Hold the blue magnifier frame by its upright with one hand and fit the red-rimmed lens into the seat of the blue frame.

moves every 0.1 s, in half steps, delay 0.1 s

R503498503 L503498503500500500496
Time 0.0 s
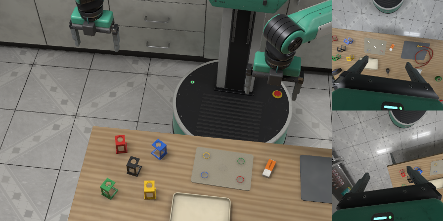C553 R443780522500600501598501480110e413738609 L563767466499600501598501480110e639725519

R506500500502506499500 L500508500500494500500
R513504497504516499494 L498522494499484498490
R522512492509530498500 L493546488499470498500
R532518489513544494494 L487568482500454500488
R541522487516556491500 L484588477500440500500
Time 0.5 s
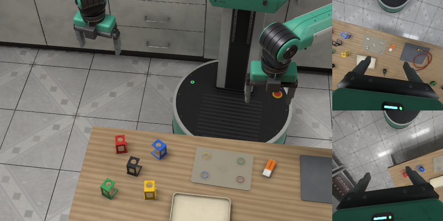C553 R447782520503600507591500459098e415737604 L560777463500600501600500502084e637729517

R547526484518564487495e518490459 L480598473498432501488
R550526482516568484500e516494463 L477604472498430501500
R550526482514570483494e511504470 L477604472498428501488e459544482
R550528482513570481500e505510478 L477604472498428501500e455546483
R552526477512570480495e501512483 L477604472497426500488
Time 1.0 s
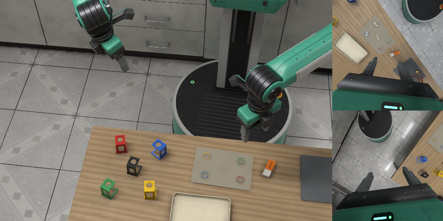C553 R460790515524596514549500413087e417736597 L554805455500600501577500564060e628740512

R552526475508570478500e496516493 L478608474497430500500
R551526473502568477494e493518501 L479610476498436501494
R551526473501570476500e489520509 L485606479498446501500
R549524472498570476495e489518515 L491592486498462501500
R546524471495570478500e489516517 L495572494498478501500
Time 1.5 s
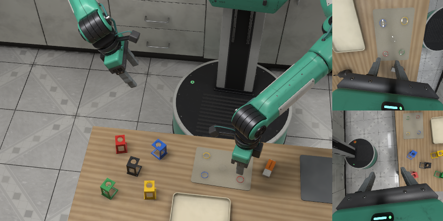C553 R473799507547588493484500401071e415741599 L548834448500600501532499595042e616756509

R545524470492568478495e490512516 L499548498
R544524468488570479500e490516513 L501526502497498500500
R540524467486570483494e489526509
R535522470484564484500e496516498
R529518476485552489500e505492491
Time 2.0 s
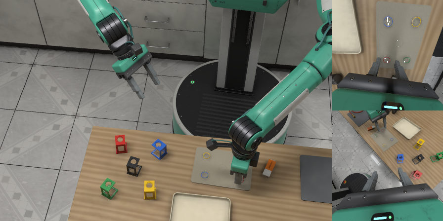C553 R484806498544577454428500430060e413744602 L548841448500600500528500596042e615760509

R527514480487546490500e510486481
R524514482488544492495e508502475
R523514484486542493500e502526472
R523514484488542495500e500550463
R521516482486546496494e504562452
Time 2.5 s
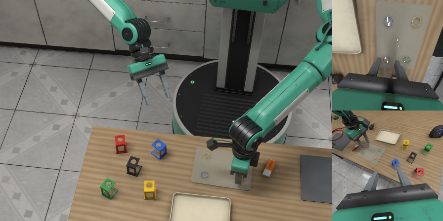C553 R490811493526568431407500464055e414748596 L548841448500600500528500596042e615760509

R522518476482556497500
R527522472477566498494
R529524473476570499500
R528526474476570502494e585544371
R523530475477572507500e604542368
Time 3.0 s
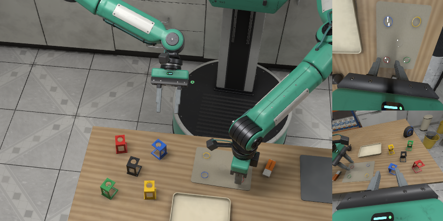C553 R497818486480553417403500523037e427762570 L548841448500600500528500596042e615760509

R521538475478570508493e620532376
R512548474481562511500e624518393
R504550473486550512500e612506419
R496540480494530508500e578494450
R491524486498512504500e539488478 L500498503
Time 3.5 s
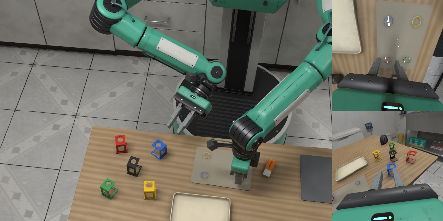C553 R499830478439538431425500566030e455766546 L548842448500600500528500596042e615760509

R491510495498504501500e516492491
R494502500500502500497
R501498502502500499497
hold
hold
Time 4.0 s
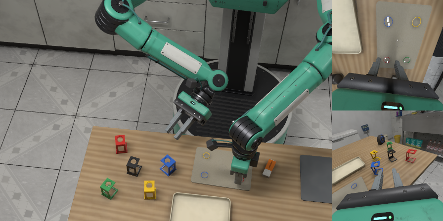C553 R498831477437538432426500567027e456765545 L548841448500600500528500596042e615760509

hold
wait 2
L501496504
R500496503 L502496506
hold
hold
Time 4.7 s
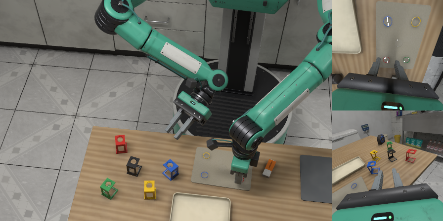C553 R498831477437538432426500567027e456765545 L548841448500600500528500596042e615760509

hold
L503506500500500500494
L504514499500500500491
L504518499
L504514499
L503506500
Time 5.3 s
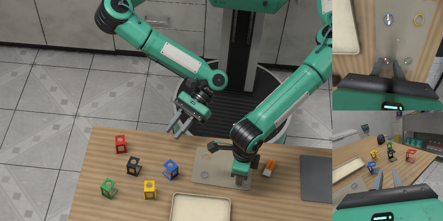C553 R498831477437538432426500567027e456765545 L549845447500600500528500596033e615762509

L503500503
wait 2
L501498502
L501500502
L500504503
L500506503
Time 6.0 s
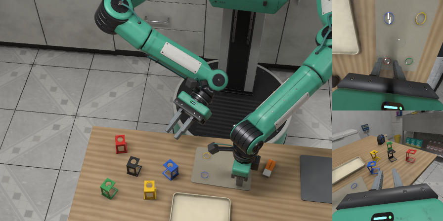C553 R498831477437538432426500567027e456765545 L549846447500600500528500596033e615763509

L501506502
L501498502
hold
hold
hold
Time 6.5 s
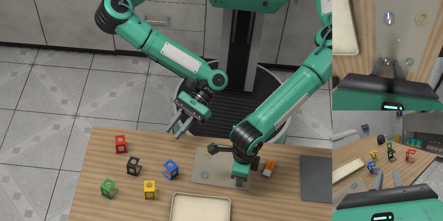C553 R498831477437538432426500567027e456765545 L549846447500600500528500596033e615763509

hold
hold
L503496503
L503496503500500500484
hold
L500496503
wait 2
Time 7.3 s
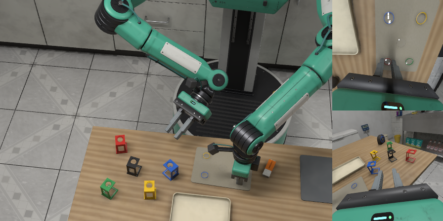C553 R498831477437538432426500567027e456765545 L549846447500600500528500596021e615763509

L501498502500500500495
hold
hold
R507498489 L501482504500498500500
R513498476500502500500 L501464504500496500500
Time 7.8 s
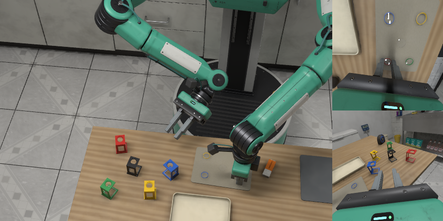C553 R498831476437538432426500567027e457765544 L549845448500600500528500596021e615762509

R525498458500504500500 L501438502498492501500
R530498443500504500500 L497418503500484500500
R534498438500504500500 L481406511500468500500
R532498442500504500500 L463406518500450500500
R525498455500504500500 L448422525500438500500
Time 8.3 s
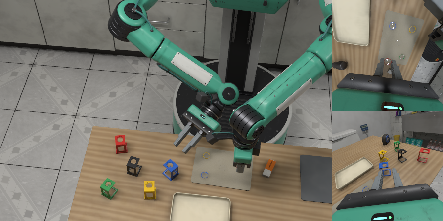C553 R506831461435538435429499571027e469769539 L545824449500600500503500600021e614751511

R515496472 L439444527500432500500
R508498488 L435462528498430501500e438484516
L435472528498430501500
R500498503 L442482525498438501500
L451494523500448500500
